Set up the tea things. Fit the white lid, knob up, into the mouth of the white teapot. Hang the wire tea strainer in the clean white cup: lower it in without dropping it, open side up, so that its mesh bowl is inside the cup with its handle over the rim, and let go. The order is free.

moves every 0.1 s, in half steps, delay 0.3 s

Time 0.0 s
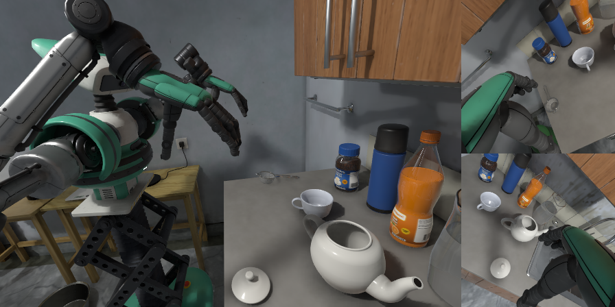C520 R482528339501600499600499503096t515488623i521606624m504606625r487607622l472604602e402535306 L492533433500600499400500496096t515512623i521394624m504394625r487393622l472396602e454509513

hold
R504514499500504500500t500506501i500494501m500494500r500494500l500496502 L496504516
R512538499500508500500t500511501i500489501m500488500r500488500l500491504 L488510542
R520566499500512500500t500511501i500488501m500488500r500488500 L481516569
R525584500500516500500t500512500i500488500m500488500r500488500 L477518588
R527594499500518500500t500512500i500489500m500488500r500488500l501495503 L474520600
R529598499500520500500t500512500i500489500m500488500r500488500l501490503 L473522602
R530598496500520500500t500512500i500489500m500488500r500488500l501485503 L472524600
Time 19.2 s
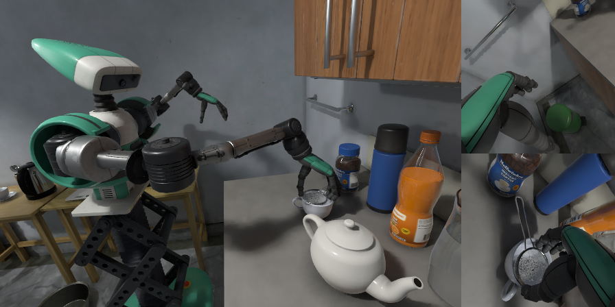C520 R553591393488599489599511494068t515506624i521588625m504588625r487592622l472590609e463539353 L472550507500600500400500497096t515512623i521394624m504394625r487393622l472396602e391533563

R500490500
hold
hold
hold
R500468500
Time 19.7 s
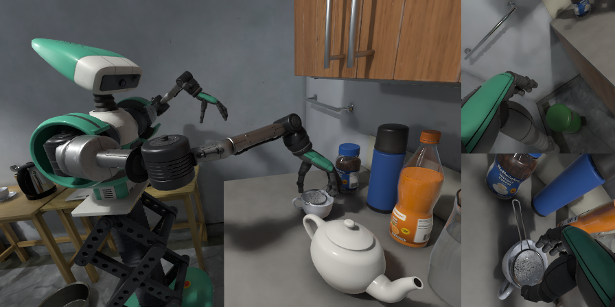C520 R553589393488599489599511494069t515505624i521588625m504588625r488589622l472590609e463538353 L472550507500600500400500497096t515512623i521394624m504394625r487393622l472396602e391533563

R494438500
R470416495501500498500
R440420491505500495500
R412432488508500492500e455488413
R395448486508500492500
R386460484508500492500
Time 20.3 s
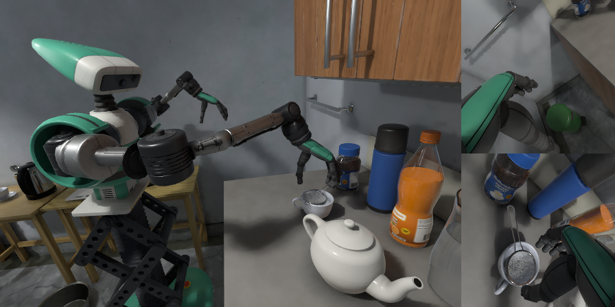C520 R551579393489599490599511494069t515505624i521589625m504589625r488589622l472590609e462534351 L472550507500600500400500497096t515512623i521394624m504394625r487393622l472396602e391533563

R389460485510500491500
R399466487509500494500
R419472490507500496500
R451484494
hold
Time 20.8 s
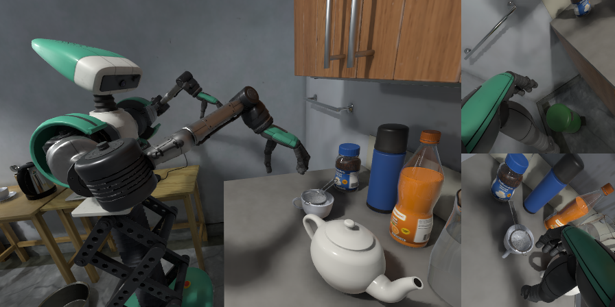C520 R527565390498600497600502495069t515505624i521589625m504589625r488589622l472590609e448532329 L472550507500600500400500497096t515512623i521394624m504394625r487393622l472396602e391533563

R498500500
hold
hold
hold
hold
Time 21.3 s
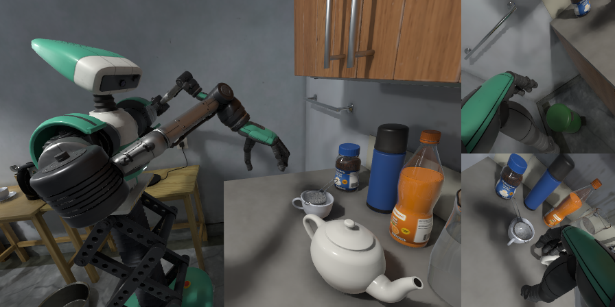C520 R516562388500600500600500495069t515505624i521589625m504589625r488589622l472590609e441532322 L472550507500600500400500497096t515512623i521394624m504394625r487393622l472396602e391533563

hold
hold
hold
hold
hold
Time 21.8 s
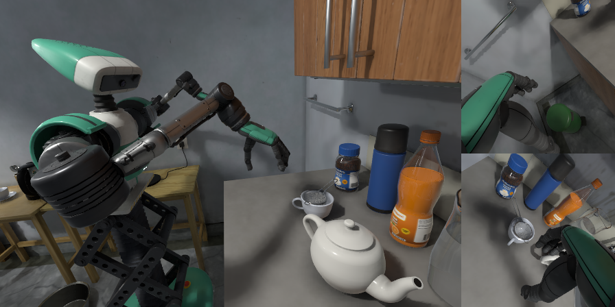C520 R516562388500600500600500495069t515505624i521589625m504589625r488589622l472590609e441532323 L472550507500600500400500497096t515512623i521394624m504394625r487393622l472396602e391533563

hold
hold
hold
hold
hold
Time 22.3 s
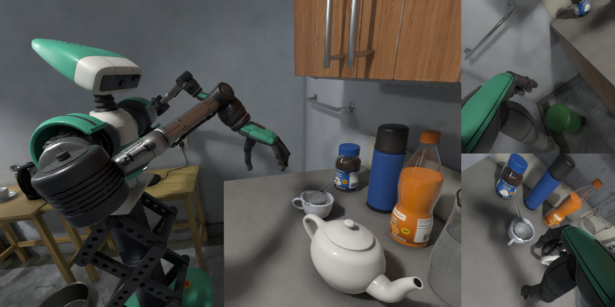C520 R516562388500600500600500495069t515505624i521589625m504589625r488589622l472590609e441532323 L472550507500600500400500497096t515512623i521394624m504394625r487393622l472396602e391533563

done
